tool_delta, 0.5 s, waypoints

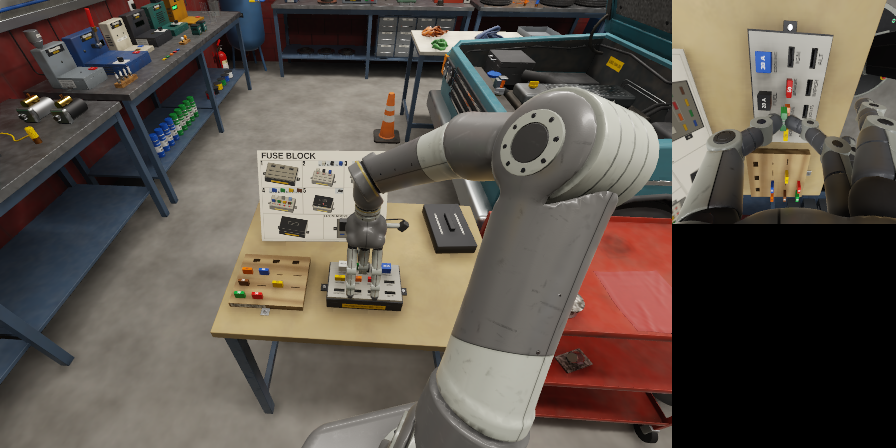R 72 668 538, -1 100 -2, -6 -2 -100, 2, tips 0 -14 175, 30 100 174, 0 11 177, -30 97 175. Camera 791, 0 70 72, 100 0 0

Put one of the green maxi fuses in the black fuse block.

R578507514499501500498t500521490i500500500m500468482r500498501
